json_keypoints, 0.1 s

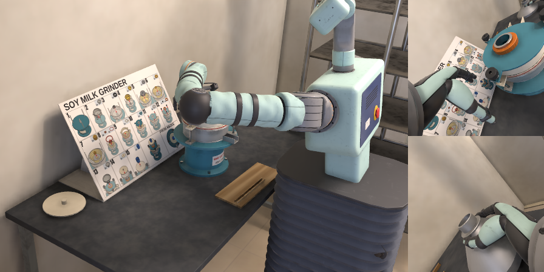R 576 -567 67, 97 24 0, 24 -97 -6, 53, tips 13 13 104, 17 74 107, 5 84 105. L 526 152 281, 0 0 -100, -84 55 0, 81, tips 13 10 103, 20 -89 104, 5 -89 105. Base. Camera -294 1413 978, 44 -77 -46, -85 -52 5
{"right": {"points": [460.1, -596.5, 67.1, 567.6, -532.0, 69.1, 585.3, -602.7, 64.5], "thumb": [12.6, 13.2, 104.4], "index": [17.1, 74.0, 107.2], "middle": [5.0, 83.8, 105.0]}, "left": {"points": [526.0, 151.0, 400.9, 483.8, 179.0, 281.0, 568.1, 124.0, 280.7], "thumb": [12.5, 9.8, 103.3], "index": [20.1, -88.9, 104.4], "middle": [5.2, -89.5, 105.5]}, "base": [0.0, 0.0, 0.000]}

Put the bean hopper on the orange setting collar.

{"right": {"points": [460.5, -596.2, 68.0, 570.0, -539.0, 69.6, 584.0, -595.2, 65.7], "thumb": [14.6, 39.0, 97.5], "index": [17.5, 62.0, 106.6], "middle": [3.6, 66.9, 104.2]}, "left": {"points": [526.0, 150.8, 400.9, 483.9, 178.9, 281.1, 568.1, 123.9, 280.8], "thumb": [12.6, 9.9, 103.3], "index": [20.0, -89.1, 104.0], "middle": [5.5, -89.7, 105.4]}}
